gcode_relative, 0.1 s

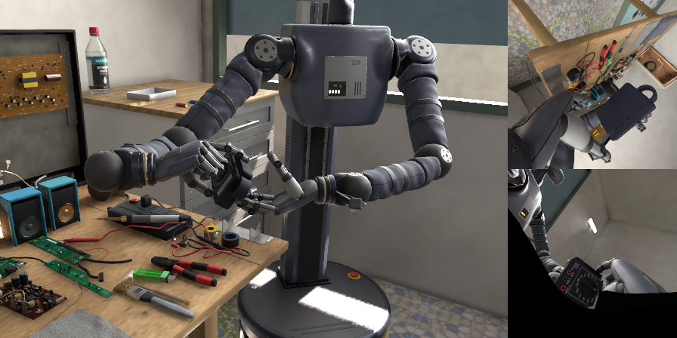R 474 -383 885, 2 81 -58, 12 58 81, 49, tips 16 7 125, 15 98 123, 6 45 63, -10 43 56, -22 42 51. L 417 -316 861, -12 -79 60, 2 60 80, 96, tips 15 10 124, 21 -103 125, 4 -104 125, -13 -104 122, -27 -99 105. Camera 1251 -515 1170, -92 22 -32, 22 98 2

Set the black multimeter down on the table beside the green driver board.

T1 G91 G1 X-1.7 Y-6.0 Z-3.1 A0.2 B-0.5 C-4.2 S34.4
T2 G91 G1 X-1.6 Y13.5 Z0.9
